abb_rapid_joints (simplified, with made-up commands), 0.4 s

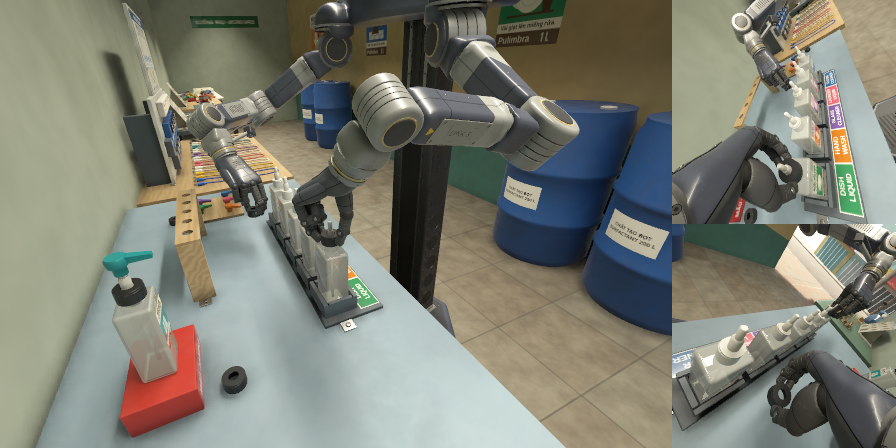R joints 28 59 -76 69 90 -75 -68, 493 -43 898, 0 0 -100, -19 98 0, 27, tips 15 27 124, 24 69 125, 6 68 125, -10 41 57, -21 41 52. L joints 62 61 -71 78 91 -85 -65, 490 281 956, -1 0 -100, -28 96 0, 25, tips 16 -26 124, 23 -68 125, 6 -65 125, -10 -43 56, -22 -41 51. Torso joints 631. Base. Camera 759 663 1222, -53 -71 -46, -79 62 -5
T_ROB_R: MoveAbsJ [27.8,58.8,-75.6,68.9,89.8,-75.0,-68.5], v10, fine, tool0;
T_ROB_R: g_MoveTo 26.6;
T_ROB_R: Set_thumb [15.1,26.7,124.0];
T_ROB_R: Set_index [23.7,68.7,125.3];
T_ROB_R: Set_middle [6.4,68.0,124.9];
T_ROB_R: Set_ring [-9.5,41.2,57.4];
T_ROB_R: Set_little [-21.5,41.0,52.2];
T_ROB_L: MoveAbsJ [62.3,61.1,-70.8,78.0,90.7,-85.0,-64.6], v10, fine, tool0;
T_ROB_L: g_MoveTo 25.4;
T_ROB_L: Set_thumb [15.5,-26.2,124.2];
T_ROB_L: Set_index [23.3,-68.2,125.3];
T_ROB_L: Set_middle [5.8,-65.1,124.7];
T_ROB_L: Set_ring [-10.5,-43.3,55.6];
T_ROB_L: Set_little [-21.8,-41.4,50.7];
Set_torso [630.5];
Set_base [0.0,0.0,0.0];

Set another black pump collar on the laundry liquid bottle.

T_ROB_R: MoveAbsJ [15.9,70.1,-71.8,66.2,101.6,-94.6,-83.6], v300, fine, tool0;
T_ROB_R: g_MoveTo 12.0;
T_ROB_R: Set_thumb [16.9,42.1,120.1];
T_ROB_R: Set_index [22.3,60.3,123.4];
T_ROB_R: Set_middle [6.3,61.1,122.9];
T_ROB_R: Set_ring [-10.1,41.7,56.8];
T_ROB_R: Set_little [-21.3,41.3,51.2];
T_ROB_L: MoveAbsJ [44.3,70.5,-72.6,55.2,98.6,-107.1,-109.4], v300, fine, tool0;
T_ROB_L: g_MoveTo 10.9;
T_ROB_L: Set_thumb [15.5,-41.7,119.7];
T_ROB_L: Set_index [22.2,-57.8,122.5];
T_ROB_L: Set_middle [5.9,-61.7,123.5];
T_ROB_L: Set_ring [-10.7,-43.6,55.4];
T_ROB_L: Set_little [-21.4,-41.4,50.7];
Set_base [-0.1,0.2,0.0];
